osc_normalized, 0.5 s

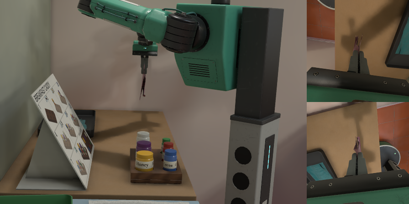R 612 -307 263, -1 0 -100, -80 -60 1, 2. L 476 -119 264, 1 -1 -100, 80 60 0, 2. Base. Camera -787 1642 547, 55 -81 -19, -82 -57 4

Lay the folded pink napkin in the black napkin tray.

[0.004, 0.003, -0.001, 0.000, 0.000, 0.000, 1.00, 0.004, 0.003, -0.001, 0.000, 0.000, 0.000, 1.00, 0.140, 0.104, 0.238]
